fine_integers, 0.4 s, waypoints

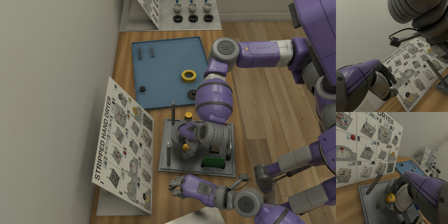R 508 11 110, 0 0 -100, 53 -85 0, 16, tips 11 32 123, 24 64 125, 5 62 125, -10 43 56. L 546 204 172, 54 -20 -82, -77 28 -58, 12, tips 15 -33 124, 23 -60 125, 6 -60 125, -10 -40 66. Base. Camera 570 589 1027, 0 -63 -78, -100 1 -1
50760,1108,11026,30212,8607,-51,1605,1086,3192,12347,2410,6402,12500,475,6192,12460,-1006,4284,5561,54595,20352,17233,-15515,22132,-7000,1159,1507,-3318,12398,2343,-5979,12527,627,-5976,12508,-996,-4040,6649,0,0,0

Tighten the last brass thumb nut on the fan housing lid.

50957,1220,11026,30388,7894,-10,20,2999,6294,10945,2037,4611,11799,570,5083,11927,-1003,4245,5582,54636,20371,17218,-15520,22137,-7003,1164,1515,-3295,12402,2346,-5998,12532,626,-5974,12491,-995,-4044,6654,1,6,3
